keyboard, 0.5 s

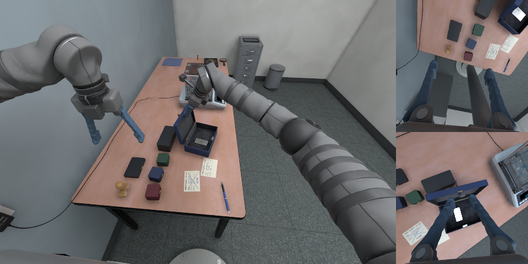R -40 467 603, -31 87 38, 43 -23 87, 38. L -249 361 324, 0 100 0, 100 0 5, 124. Camera 688, 0 72 70, 100 0 0

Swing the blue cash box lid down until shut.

R> a65 f28 w27 i7 e3 l1
